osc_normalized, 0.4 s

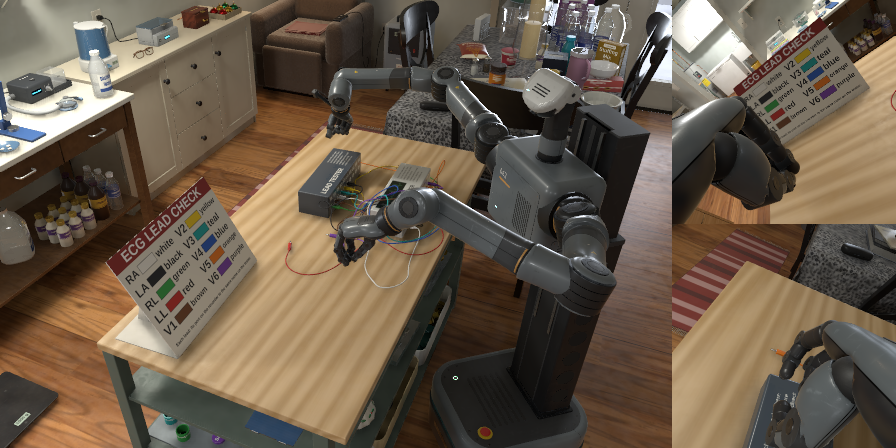R 441 -718 152, 33 -3 -94, -68 -70 -21, 11, tips 17 27 108, 26 66 109, 6 44 75, -13 40 66. L 613 140 292, 16 -11 -98, -84 51 -19, 0, tips 14 -40 122, 24 -49 124, 6 -51 125, -13 -51 121. Base. Camera 917 1182 1129, -20 -80 -57, -97 25 0

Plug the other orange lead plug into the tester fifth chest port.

[-0.231, -0.473, -0.078, -0.080, 0.037, -0.089, 0.76, 0.000, 0.000, 0.000, 0.000, 0.000, 0.000, 0.000, 0.000, 0.000, 0.000, 0.000, 0.000, 0.000, 0.000, 0.000, 0.000, 0.000, 0.000, 1.00, 0.000, 0.000, 0.000, 0.000, 0.000, 0.000, 0.000, 0.000, 0.000, 0.000, 0.000, 0.000, 0.000, 0.000, 0.000]
